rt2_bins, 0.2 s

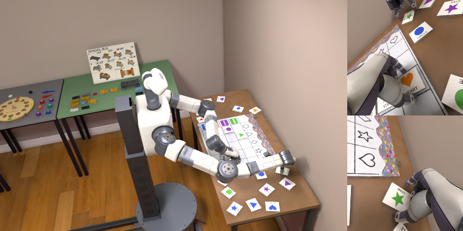R 713 -286 26, 0 -1 -100, 60 80 0, 45, tips 15 5 125, 15 88 126, 6 43 74, -10 40 66, -22 39 60. L 446 -177 23, 0 0 -100, -100 1 0, 35, tips 15 -11 124, 15 -79 125, 6 -43 71, -10 -41 63, -21 -40 57. Base. Camera 47 -1416 1474, 6 78 -63, 98 -16 -11

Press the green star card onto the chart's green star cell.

0 128 128 120 128 128 128 158 128 129 128 128 126 128 128 128 128 128 128 128 128 128 128 128 128 128 128 128 128 162 128 131 128 128 126 128 128 128 128 128 128 128 128 128 128 128 128 128
